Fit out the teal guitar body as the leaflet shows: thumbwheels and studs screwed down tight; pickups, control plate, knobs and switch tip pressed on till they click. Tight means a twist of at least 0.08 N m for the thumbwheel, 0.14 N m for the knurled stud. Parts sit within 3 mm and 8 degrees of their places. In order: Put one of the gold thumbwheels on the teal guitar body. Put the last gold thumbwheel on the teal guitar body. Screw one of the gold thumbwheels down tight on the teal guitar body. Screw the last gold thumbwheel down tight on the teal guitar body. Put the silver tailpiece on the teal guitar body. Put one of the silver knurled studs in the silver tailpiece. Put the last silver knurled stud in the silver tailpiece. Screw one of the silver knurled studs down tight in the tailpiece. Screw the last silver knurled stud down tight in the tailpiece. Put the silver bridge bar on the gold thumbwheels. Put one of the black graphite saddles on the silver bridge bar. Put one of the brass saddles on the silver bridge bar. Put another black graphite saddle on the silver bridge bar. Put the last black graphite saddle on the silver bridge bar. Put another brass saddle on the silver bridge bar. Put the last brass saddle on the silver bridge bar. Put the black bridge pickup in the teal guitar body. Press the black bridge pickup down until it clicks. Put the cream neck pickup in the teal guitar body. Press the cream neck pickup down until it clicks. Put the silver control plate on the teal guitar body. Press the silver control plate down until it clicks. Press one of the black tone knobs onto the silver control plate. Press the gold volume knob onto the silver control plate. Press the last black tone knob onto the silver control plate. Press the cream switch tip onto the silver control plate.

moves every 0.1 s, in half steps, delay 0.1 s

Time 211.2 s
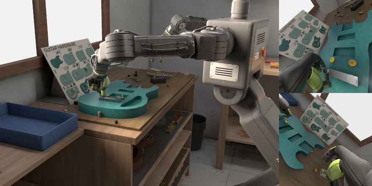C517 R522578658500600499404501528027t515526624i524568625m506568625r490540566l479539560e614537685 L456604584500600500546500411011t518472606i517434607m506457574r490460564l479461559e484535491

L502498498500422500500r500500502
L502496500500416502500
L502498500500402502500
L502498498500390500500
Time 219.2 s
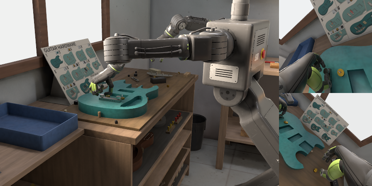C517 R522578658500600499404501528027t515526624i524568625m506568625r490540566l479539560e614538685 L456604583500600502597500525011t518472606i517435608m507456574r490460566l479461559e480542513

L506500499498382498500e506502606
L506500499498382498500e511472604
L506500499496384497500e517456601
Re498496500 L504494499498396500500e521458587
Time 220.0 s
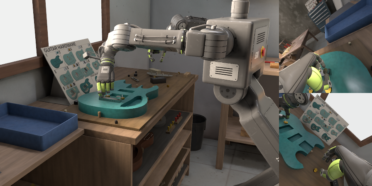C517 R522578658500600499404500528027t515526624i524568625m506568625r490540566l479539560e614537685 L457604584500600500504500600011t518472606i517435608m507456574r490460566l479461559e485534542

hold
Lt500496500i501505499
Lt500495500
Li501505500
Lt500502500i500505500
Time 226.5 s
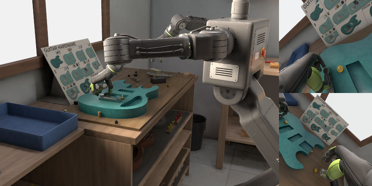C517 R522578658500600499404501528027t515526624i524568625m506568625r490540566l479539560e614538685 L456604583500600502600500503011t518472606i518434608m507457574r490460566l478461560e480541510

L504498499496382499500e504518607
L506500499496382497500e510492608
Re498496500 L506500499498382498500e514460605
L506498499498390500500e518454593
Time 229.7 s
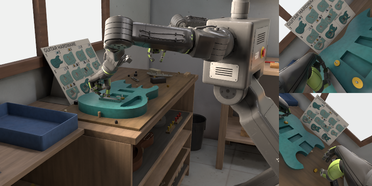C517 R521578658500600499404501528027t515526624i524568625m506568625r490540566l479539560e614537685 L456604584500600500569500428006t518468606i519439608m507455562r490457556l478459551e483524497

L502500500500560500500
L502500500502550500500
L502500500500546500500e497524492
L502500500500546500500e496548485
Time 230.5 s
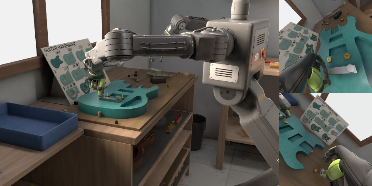C517 R522578658500600499404501528027t515526624i524568625m506568625r490540566l479539560e614537685 L456604585500600501492501400006t518468606i519439608m507455562r490457556l478459551e483539494

L504500501500586500500
L504500501500602500500
L506500501500614500500
L506500499500616500500
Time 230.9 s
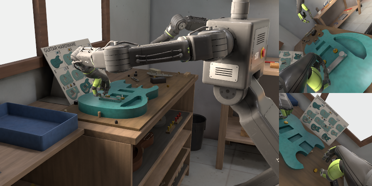C517 R522578658500600499404501528027t515526624i524568625m506568625r490540566l479539560e614537685 L456604585500600502428501431006t518468606i519439608m507455562r490457556l478459551e481547511

L506500499498604500500e507492632
L506500497498588502500
L504498497498554502500
L504498497498520502500
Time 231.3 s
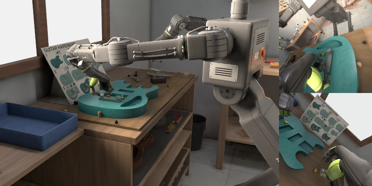C517 R522578658500600499404501528027t515526624i524568625m506568625r490540566l479539560e614537685 L456604585501600502401501485006t518468606i519439608m507455562r490457556l478459551e483546533

L504498497498504502500
hold
Lt501494497i501508496
L503500496498498502500t500498499i500503499
L503500496498492502500t500501500i500499500
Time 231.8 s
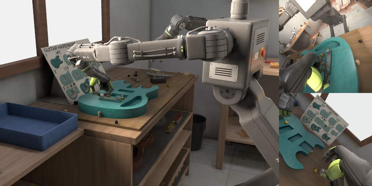C517 R522578658500600499404501528027t515526624i524568625m506568625r490540566l479539560e614537685 L456604585501600502401501487006t518468606i518439608m507455562r490457556l478459551e483546533

L503500496498466502500t500504501i500497500
L501500496498436502500t500504500i500496500e488498424
L499500496498408502500
L497498496500392502500i500498500
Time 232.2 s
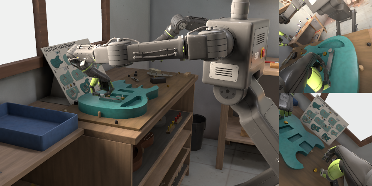C517 R522578658500600498404501528027t515526624i524568625m506568625r490540566l479539560e614537685 L456604585500600501410501456011t517472607i518436608m507455562r490457556l478459551e481546519

L497496496500386502500i499498500m500501503r500501502l500501501e506492378
L499496496500388502500t500499500m500501506r500504503l500502505
L500494500502402500500r500501505l500501504e513468419
L500496500504416501500m500500506r500501503l500501503
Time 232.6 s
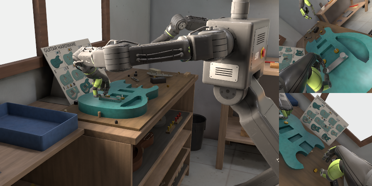C517 R522578657500600499404500528027t515526624i524568625m506568625r490540566l479539560e614537685 L456604584500600500470500405012t517472607i517434608m507456566r490459558l478460553e482543497

L500496498502424502500m500500506r500499505l501501505
L503496496500430502500i500501499r500501505l501501504e505464476
L502496498502436500500m499501503l501500504
L502498498502440500500r500500502e501490494
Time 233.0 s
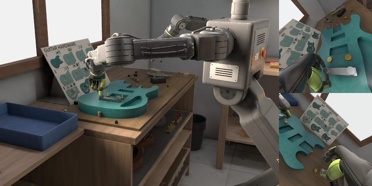C517 R522578658500600499404501528027t515526624i524568625m506568625r490540566l479539560e614537685 L456604584500600500524500403011t517472607i517434608m507456573r490460564l479461558e484536491

L502498498500440500500m500500501r500500501
L502498498500434500500r500500501
L500496500500424500500
L500498500500418500500
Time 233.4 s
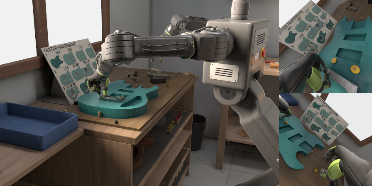C517 R522578658500600499404501528027t515526624i524568625m506568625r490540566l479539560e614537685 L456604583500600500566500425011t517471607i517435608m506456574r490460566l479461560e483537492

L502498498500406502500
L502498498500392502500
L502496500500384500500e486510595
L504498499498382500500
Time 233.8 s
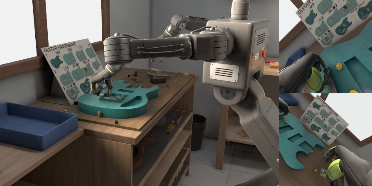C517 R522578658500600499404501528027t515526624i524568625m506568625r490540566l479539560e614537685 L456604583500600501599500488011t517471607i517435608m507456574r490460566l479461560e480540507

L504498499498382500500
L506500499498382500500e505510601
L506500499498382498500e510476608
L506498499496384497500e516454605
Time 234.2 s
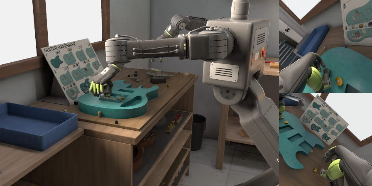C517 R522578658500600499404501528027t515526624i524568625m506568625r490540566l479539560e614537685 L456605583500600501573499568011t517472607i517435608m507456574r490460566l479461560e481541528

Re500496502 L504494499498394500500e521454589
L504496501500410500500e521472571
L502496500500442500500
L500496498500476500500
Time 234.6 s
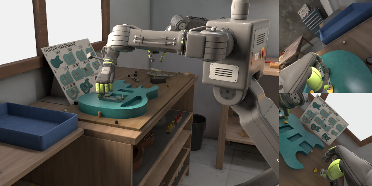C517 R522578658500600499404501528027t515526624i524568625m506568625r490540566l479539560e614537685 L457604584500600500509500600011t517472607i517435608m507456574r490460566l479461560e485534542

hold
hold
Lt500498500i500502500
Lt500495500i500505500
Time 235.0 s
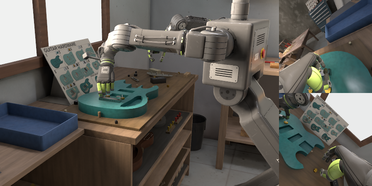C517 R522578658500600499404500528027t515526624i524568625m506568625r490540566l479539560e614537685 L457604584500600500504500600010t517471607i517435608m507456574r490460566l479461560e485535543

hold
Lt500501500i500505500
Li500502500
Lt501499498i501502498
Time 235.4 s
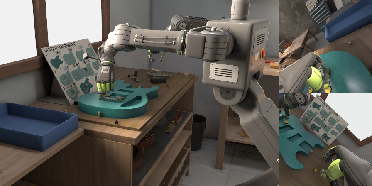C517 R522578658500600499404501528027t515526624i524568625m506568625r490540566l479539560e614537685 L457604584500600500504500600008t517471607i518439608m507456574r490460566l479461560e485535543

Lt501494497i501504497m500500497r500500497l500500497
Lt501490496i501507496
Lt501492497m500500497r500500497l501500497
L501498496500524500500t500492497i501508497m500500497r500500497l501499497
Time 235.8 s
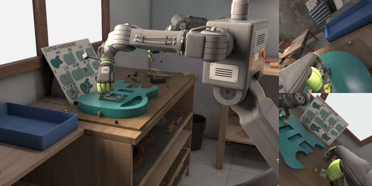C517 R522578658500600498404501528027t515526624i524568625m506568625r490540566l479539560e614537685 L457604584500600500504500600006t518469606i518440607m507456571r490460563l479461557e485535543

L501498496500558500500m500500497r500500497e493476477
Re498502500 L499498496502586500500t500492496m500500497l500500498
L497498496502606498500m500500497r500500497l500500498
L497498496500614500500e489462434
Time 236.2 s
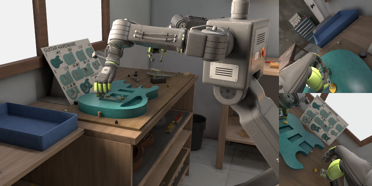C517 R522578658500600498404501528027t515526624i524568625m506568625r490540566l479539560e614537685 L457604584500600501559499581005t518469607i518440608m507456568r490460560l479460554e483529534

L497498496500616500500m500500497r500499497l500499498
L496498497500616500500
L496498497500616500500m500500497l500499498e497486403
L498498500500616500500m500499498r499499499e501504397
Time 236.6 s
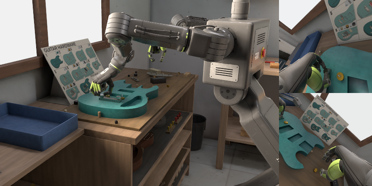C517 R522578658500600498404501528027t515526624i524568625m506568625r490540566l479539560e614537685 L456604583500600500600500506005t518468607i518440608m507456564r491459557l479459552e481523516

L498498500500616498500
L498498500502604498500
L500498498502588500500r500498499l500499500
L502500498502578500500e508488471
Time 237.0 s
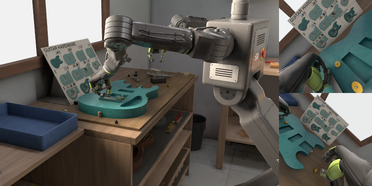C517 R521578658500600499404501528027t515526624i524568625m506568625r490540566l479539560e614537685 L456604584500600500576500435005t518468606i518439608m507455563r490458556l478459551e483524498

L502500500500568500500
L502498500500556498500
L500498500502548498500e501506494
L500498500502546500500e498536484
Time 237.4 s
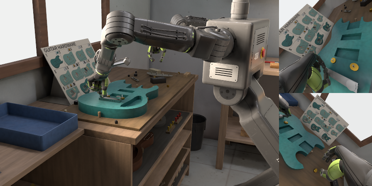C517 R522578658500600499404501528027t515526624i524568625m506568625r490540566l479539560e614537685 L456604584500600500540500408005t518468606i518439608m507455563r490457556l478458551e483522496

L500500500500546500500e496558483
L500500500500552500500t500494497i502510495e495570491
Re498500502 L502500500500562500500e496578499
L502498500502568500500e496578516
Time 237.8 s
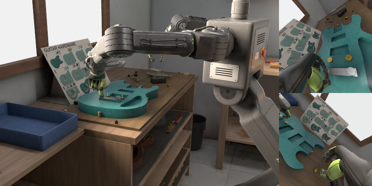C517 R522578658500600499404500528027t515526624i524568625m506568625r490540566l479539560e614537685 L456604584500600500501500400005t518468606i518439608m507455563r490457556l478458551e483536494

Re496504499 L502498500500576500500e495570536
L504500501500592500500
L504500501500606500500
L504500501500614500500
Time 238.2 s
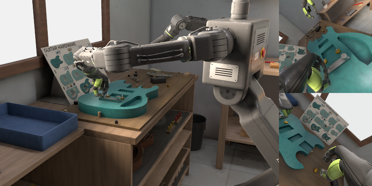C517 R522578658500600499404501528027t515526624i524568625m506568625r490540566l479539560e614537685 L456604585500600501439501421005t517468606i518439608m507455563r490457556l478458551e481547507

L504500499500612500500
L504500499500600500500e510490626
L504500499498578500500
L504498497498544502500
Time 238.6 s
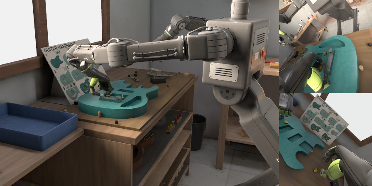C517 R522578658500600499404501528027t515526624i524568625m506568625r490540566l479539560e614537685 L456604585501600502402502480005t517468606i518439608m507455563r490457556l478458551e482546531

hold
hold
L503500496498496502500t501494498i502508495
L502500498498490502500t500497499i501504498
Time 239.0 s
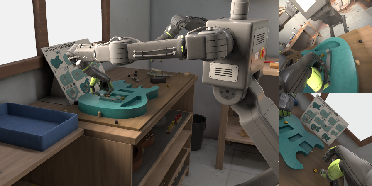C517 R522578658500600499404501528027t515526624i524568625m506568625r490540566l479539560e614537685 L456604585501600502401501486005t517468606i518439608m507455563r490457556l478458551e483546533

L502500498500464502500t500501500i500499500
L500500498500434502500t500503501i499497500e488500420
L499500496498406502500t500504500i499495500
L499500496498390502500
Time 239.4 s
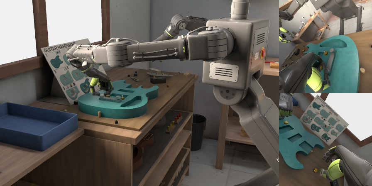C517 R522578658500600499404500528027t515526624i524568625m506568625r490540566l479539560e614537685 L456604585500600501416501446009t517471607i518437608m507455563r490457556l478458551e481546518

L499498496500386502500i500497500m500500501r500501501l500500501e506490378
L498496498502390502500t501500500m500501505r500502503l501502503
L498496500504404501500m500502507r500501503l501503504e512468423
L500496500504420501500m500502508r500502506l500501504
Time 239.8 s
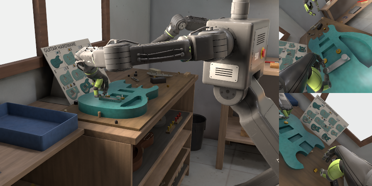C517 R522578657500600499404501528027t515526624i524568625m506568625r490540566l479539560e614537685 L456604584500600500478500402012t517472607i518434608m507456567r490458559l479460554e482543497

L500496498502428502500m500500506r500500504l500501502
L502498498500432502500r500501503l500500502
Re496500499 L502496498502438500500m500499502r500500502e504466488
L502496498502440500500r500500502l500500502
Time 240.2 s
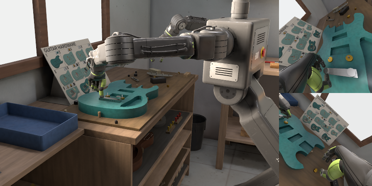C517 R522578658500600499404501528027t515526624i524568625m506568625r490540566l479539560e614537685 L455604584500600500528500404011t518472607i518434608m507456573r490459563l478460556e483536491

L504498499500440500500r500500502e499476504
L504498499500436500500r500500502l500500502
L502496498500428500500
L500496500502420500500l501500501
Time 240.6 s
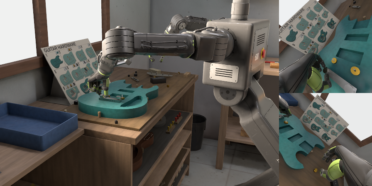C517 R522578658500600499404501528027t515526624i524568625m506568625r490540566l479539560e614537685 L456604583500600500570500428012t518472607i518434608m507456574r490459565l478460559e483533493

L500498500500410500500
L500498498500396500500e484506575
L504498499500386502500l500501501
L504498501498382502500e490512606
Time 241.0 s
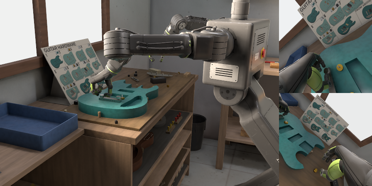C517 R522578658500600499404500528027t515526624i524568625m506568625r490540566l479539560e614537685 L456604583500600502600500494012t518472607i518434608m507456574r490459566l479461559e480536507

L506502499498382500500
L504498499498382500500e505522601
L506500497498382498500e511514600
Re498504500 L508500499498382498500e516484597
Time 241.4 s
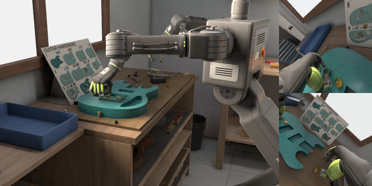C517 R522578658500600499404501528027t515526624i524568625m506568625r490540566l479539560e614536685 L456604583499600501568500573012t518472607i518434608m507456574r490459566l478461560e481539528

Re496508499 L506500499498390498500e521466589
Re496506499 L504496501500406500500e521472573
R500494498502500500500 L502492500500436500500
Re496500501 L502498498500470498500e507500523
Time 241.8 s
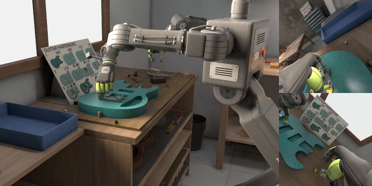C517 R522578658500600499404501528027t515526624i524568625m506568625r490540566l479539560e614537685 L457604584500600500508500600012t518472607i518434608m507456574r490459566l478461560e485534542

hold
hold
hold
Lt500495500i500506500
hold
